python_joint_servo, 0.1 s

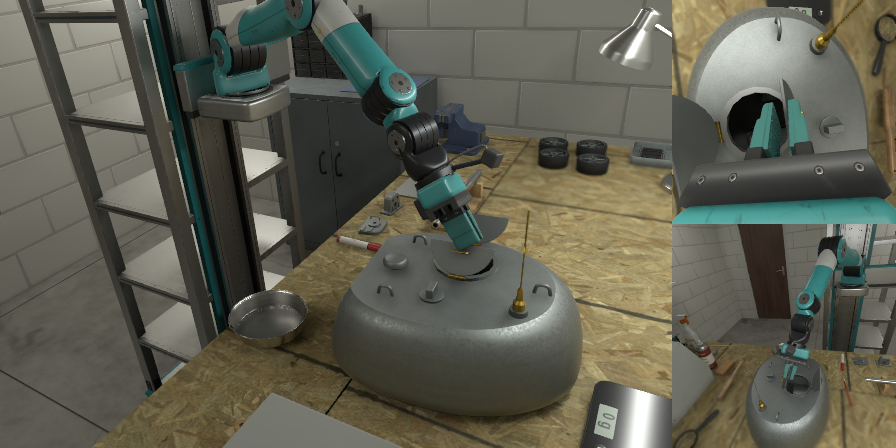R joints 22 65 71 -2 5 -31, 871 -351 1092, 59 -20 -78, 7 -95 29, 13. Torso joints 927. Camera 1098 -1082 1529, -48 74 -47, 86 51 -8
arm.servo_j([0.389, 1.139, 1.247, -0.042, 0.089, -0.543])
arm.gripper.move(0.013)
torso.move(0.927)

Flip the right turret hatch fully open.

arm.servo_j([0.418, 1.141, 1.209, -0.060, 0.124, -0.562])
